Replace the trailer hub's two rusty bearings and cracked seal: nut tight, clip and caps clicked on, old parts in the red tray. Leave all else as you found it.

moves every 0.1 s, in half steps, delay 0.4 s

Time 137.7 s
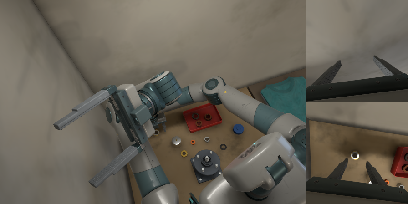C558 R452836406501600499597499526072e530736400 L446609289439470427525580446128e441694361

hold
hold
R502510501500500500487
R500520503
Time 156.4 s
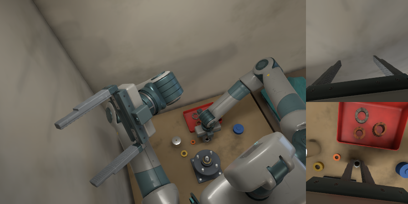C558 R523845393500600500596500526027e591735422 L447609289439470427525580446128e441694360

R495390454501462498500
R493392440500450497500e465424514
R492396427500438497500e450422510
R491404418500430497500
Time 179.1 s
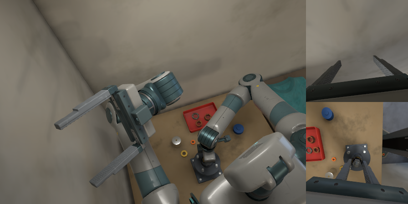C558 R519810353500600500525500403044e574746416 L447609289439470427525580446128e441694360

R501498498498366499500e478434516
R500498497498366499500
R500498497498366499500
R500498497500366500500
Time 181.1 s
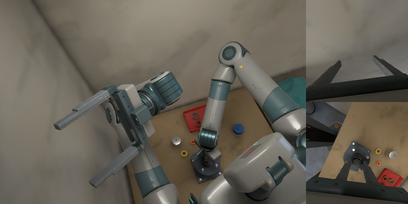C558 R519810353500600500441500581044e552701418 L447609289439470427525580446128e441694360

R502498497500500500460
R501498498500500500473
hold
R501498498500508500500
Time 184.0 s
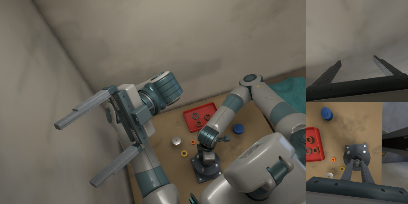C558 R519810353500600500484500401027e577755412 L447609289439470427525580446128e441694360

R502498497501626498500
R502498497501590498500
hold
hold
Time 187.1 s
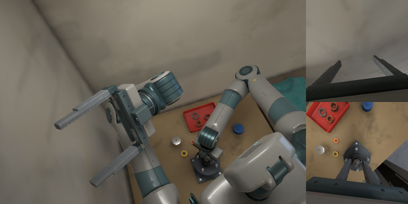C558 R519810353500600501587500451044e570736419 L447609289439470427525580446128e441694360

R501498498500366500500
R501498498500366500500
R502498497500368500500
R502498497500368500500e467432498
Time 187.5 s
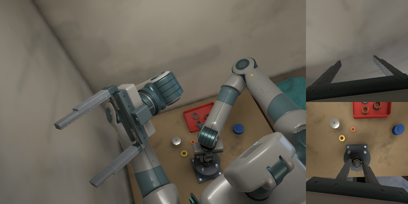C558 R519810353500600500596500529044e565725420 L447609289439470427525580446128e441694360

R501498498500366500500
R500498500501366498500
R500498497501366498500
R500498497500374500500
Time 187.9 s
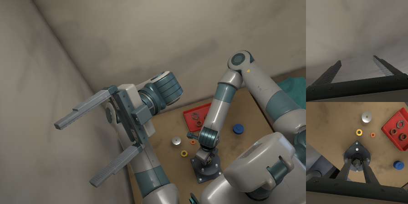C558 R519810353500600500546500589044e560715421 L447609289439470427525580446128e441694360

R501498498500410500500
hold
hold
hold
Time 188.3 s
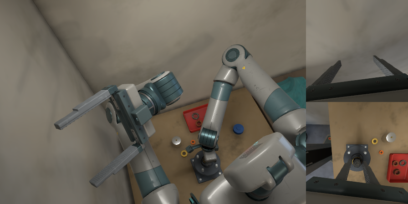C558 R519810353500600500467500595044e553703419 L447609289439470427525580446128e441694360

R502498497500500500500
R502498497500500500460
R501498498500500500460
R501500498500500500470
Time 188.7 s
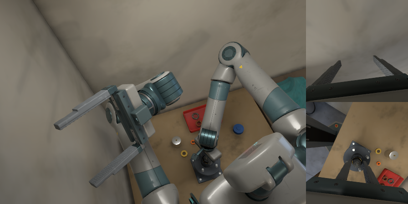C558 R519810353500600500441500581044e551701418 L447609289439470427525580446128e441694360

hold
R501500498500508500500
R501500498500544500500
R501500498500584500500e526538509
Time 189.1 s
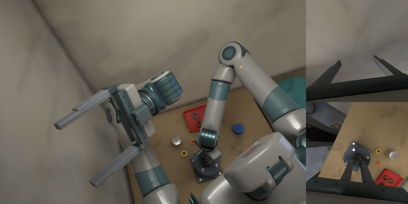C558 R519810353500600500441500581027e551701418 L447609289439470427525580446128e441694360

R501500498500614500500
R501500498500626500500
R501500498500630500500
R501500498500630500500e537558508
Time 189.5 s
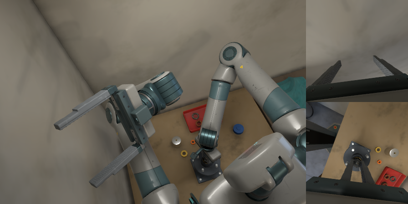C558 R519810353500600500460500592027e553704419 L447609289439470427525580446128e441694360

R501500498500630500500
R501500498500630500500
R501500498500630500500
R501500498500628500500
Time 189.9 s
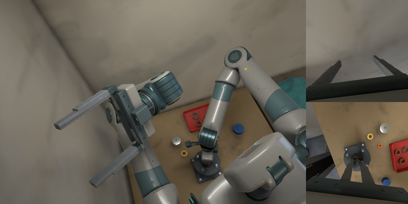C558 R519810353500600500534500594027e559714421 L447609289439470427525580446128e441694360

R501500498500628500500e532556497
R501500498500630500500
R501500498500630500500
R501500498500630500500
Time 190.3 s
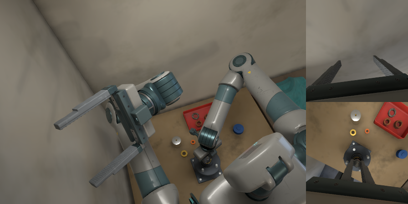C558 R519810353500600500590500543027e565725421 L447609289439470427525580446128e441694360

R501500498500630500500e528556489
R501500498500630500500
R501500498500628500500
R501500498500628500500
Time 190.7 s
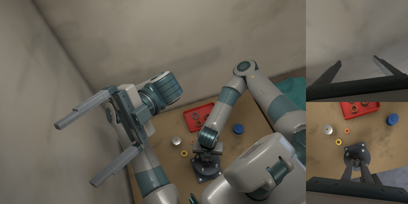C558 R519810353500600500594500467027e570735419 L447609289439470427525580446128e441694360

R501500498500628500500
R501500498500630500500e524554478
R502500497500630500500
R502500497500630500500
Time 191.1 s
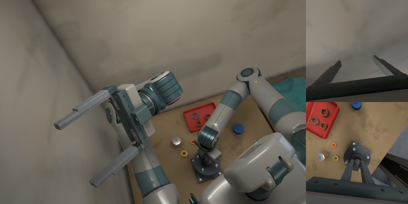C558 R518810353500600500545500411027e574745416 L447609289439470427525580446128e441694360

R502500497500630500500
R502500497500626500500e516550472
R502500497500612500500e506516492
R502500497500594500500e496478512
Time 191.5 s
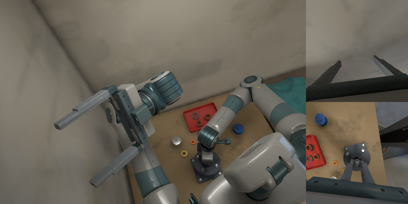C558 R518810353500600500469500405027e577755412 L447609289439470427525580446128e441694360

R502500497500572500500e490460523
R502500497500552500500e490458523
R502500497500530500500
hold
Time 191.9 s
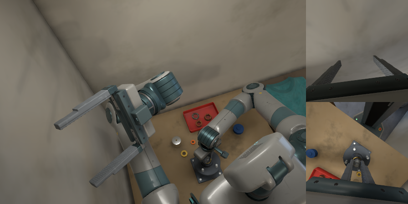C558 R518810353500600500416500446027e579760409 L447609289439470427525580446128e441694360

hold
hold
R501500498501506498530
hold
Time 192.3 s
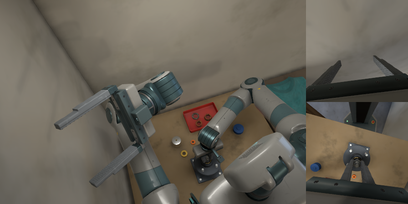C558 R519810353500600500406500465028e577755412 L447609289439470427525580446128e441694360

hold
hold
R500494497
R501478498e494468515
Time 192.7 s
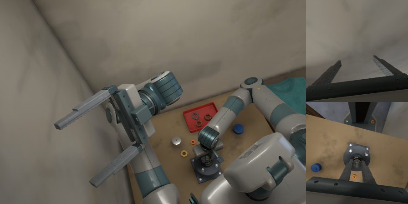C558 R519811353500600500406500466058e577755412 L447609289439470427525580446128e441694360

R501458498499498502500e484440525
R497444500500490500500e477430530
R492446504500478500500e478440523
R483460510500448500500e480444520
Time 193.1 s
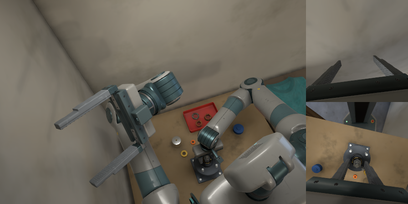C558 R519810353500600500405500468058e576754412 L447609289439470427525580446128e441694360

R474478518500420500500e484444518
R466494522500396500500
R462506524498386499500
R462514524500380500500
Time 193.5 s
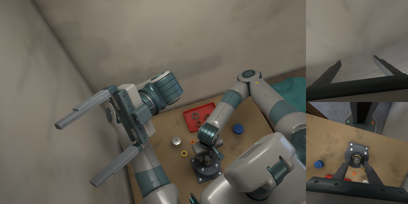C558 R517801354500600500410500456058e572743417 L447609289439470427525580446128e441694360

R461518526500380500500
R462524527500378500500e484460508
R462528527500378500500
R462532527499378502500
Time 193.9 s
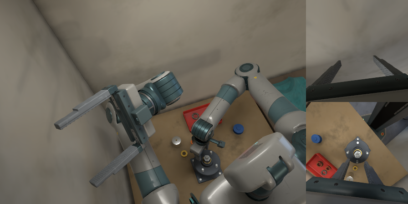C558 R511802358500600500456500410058e569734419 L447609289439470427525580446128e441694360

R461536526499378502500
R461540526499378502500
R461546526502378501500e472482497
R462554527502378501500e474488495
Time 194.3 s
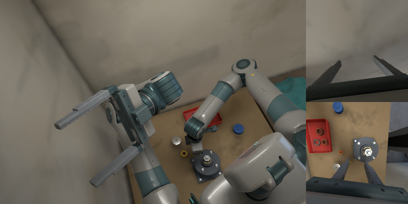C558 R504806363501600500527500404058e565728420 L447609289439470427525580446128e441694360

R462562527502378501500e469494492
R462578527500382500500e470510487
R465590524499388502500
R471594518499410502500e480546480
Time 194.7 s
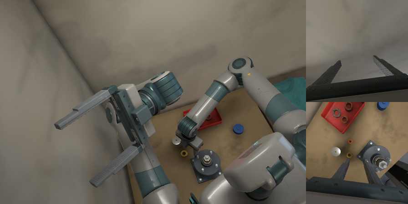C558 R498815368500600500584500446058e561726419 L447609289439470427525580446128e441694360

R480588513500436500500e487552480
R491570506502464501500e490546483
R496550502502482501500
R501528498
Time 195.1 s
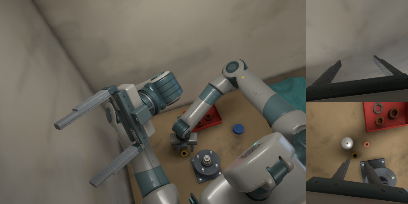C558 R491829372500600500600500510058e555729416 L447609289439470427525580446128e441694360

hold
hold
hold
R500512500
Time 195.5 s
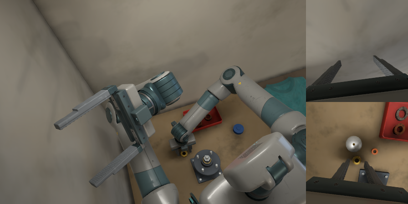C558 R490840373500600500597500526058e554735414 L447609289439470427525580446128e441694360

R500524500
R500530500
R501526498
R500516500
R501508498
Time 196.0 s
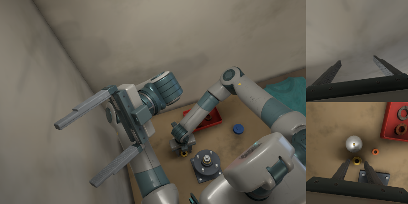C558 R490841373500600500597500526058e554737413 L447609289439470427525580446128e441694360

hold
hold
hold
R501498498500500500460
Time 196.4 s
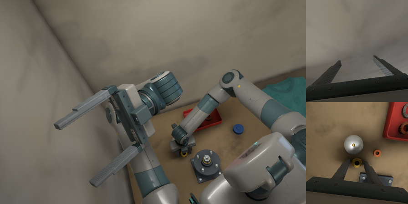C558 R490846373500600500597500526058e554739412 L447609289439470427525580446128e441694360

R501498498500500500460
R501498498500500500462
hold
R501494498
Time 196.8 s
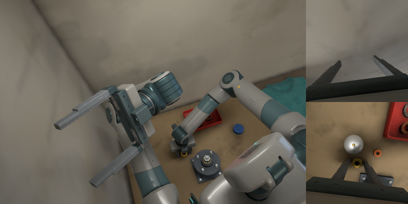C558 R490846373500600500597500526038e554739412 L447609289439470427525580446128e441694360

R501476498
R502450497
R509416492
R518388486
R532376477
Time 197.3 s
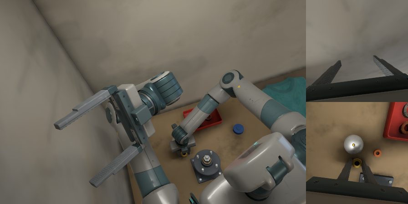C558 R490845373500600500597500526038e554739413 L447609289439470427525580446128e441694360

R546374469
R558380459
R570388450e524430521
R579400442e522438517
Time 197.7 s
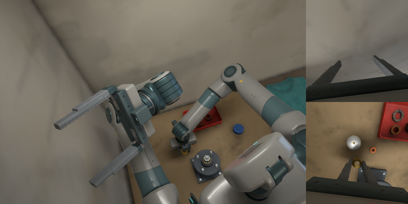C558 R492828371500600500597500526038e556728417 L447609289439470427525580446128e441694360

R584414438e520450513
R584434438e518470509
R578456443e512486504
R560484457e507504500
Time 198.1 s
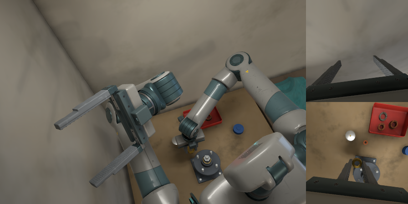C558 R503809364499600500596501526038e560716421 L447609289439470427525580446128e441694360

R540504470e504510501
R520510483
hold
hold
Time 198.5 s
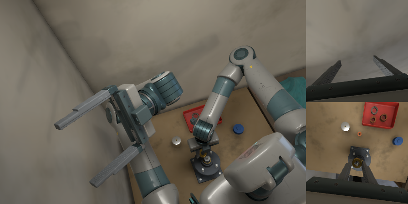C558 R516800354500600500596500526038e563713422 L447609289439470427525580446128e441694360

R501500498
hold
hold
hold
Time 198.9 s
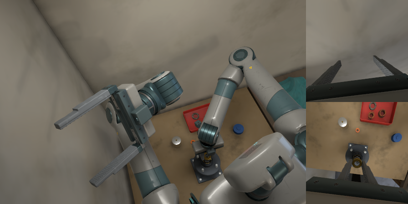C558 R519801353500600500597500526038e562714422 L447609289439470427525580446128e441694360

R501508498
R501518498
R501530498
R500534497
R500532497
R501526496
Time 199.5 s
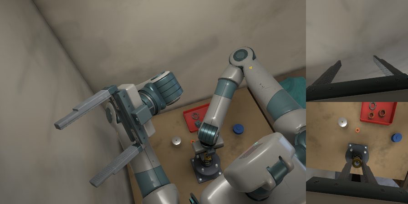C558 R519802353500600500596500526038e563715422 L447609289439470427525580446128e441694360

hold
R502506497
hold
hold
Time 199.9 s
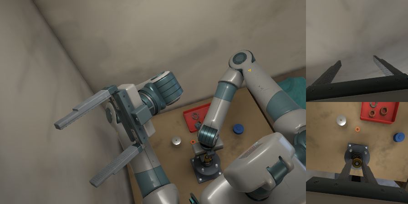C558 R519808353500600500597500526038e563720421 L447609289439470427525580446128e441694360

R501502498500500500515
hold
hold
hold
R501486498
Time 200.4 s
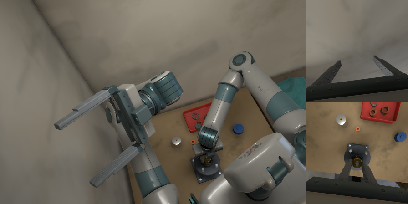C558 R519809352500600500596500526038e563721421 L447609289439470427525580446128e441694360

R501466498
R499454504
R495454514
R486476535
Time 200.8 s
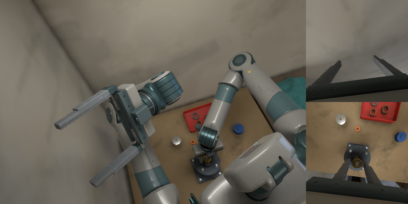C558 R519809352500600500596500526053e563721421 L447609289439470427525580446128e441694360

R476508559
R467540580e538500509
R462564594
R461578596
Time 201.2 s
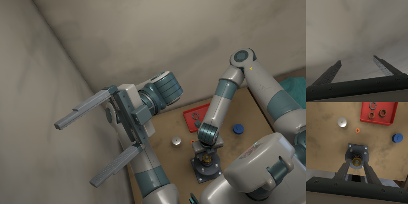C558 R518802355500600500596500526053e565714422 L447609289439470427525580446128e441694360

R463586592
R465592586
R467598580
R472598567
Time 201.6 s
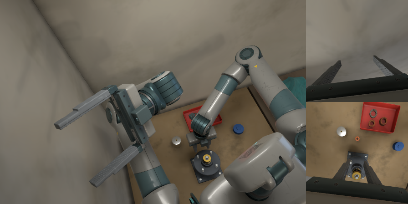C558 R511811370501600499597500526053e571716423 L447609289439470427525580446128e441694360

R478592553
R486576535
R493558520e493534490
R497536508e493520492
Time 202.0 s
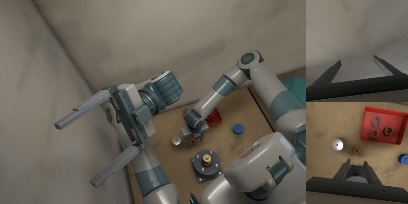C558 R505828385501600499597499526053e572725422 L447609289439470427525580446128e441694360

R499518502e495508496
R498506499502502501500
R500500497
hold
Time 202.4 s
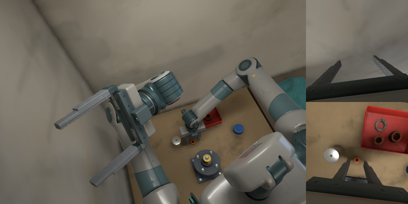C558 R504840390501600499596500526053e571731420 L447609289439470427525580446128e441694360

hold
R501510498500500500494
R501520498
R501526498
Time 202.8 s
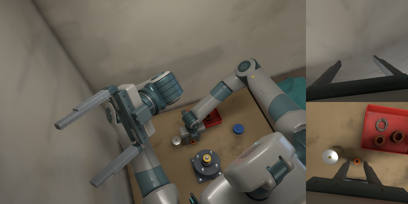C558 R503841390500600500597500526053e571732420 L447609289439470427525580446128e441694360

R500522497
hold
R500504497
hold
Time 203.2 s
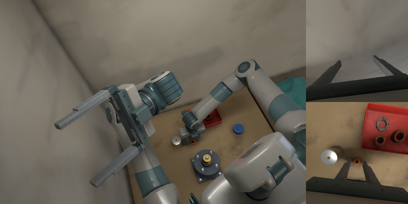C558 R503844390500600500597500526047e571734420 L447609289439470427525580446128e441694360

hold
R501500498500500500460
R501500498500500500460
R501498498500500500461
hold
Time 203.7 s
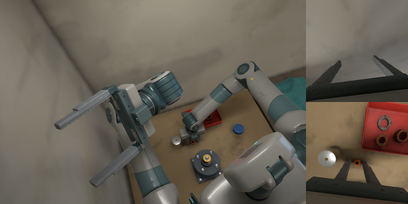C558 R503845390500600500597500526047e570735419 L447609289439470427525580446128e441694360

R501488498
R500470497
R502442494
R506414485
R512398471
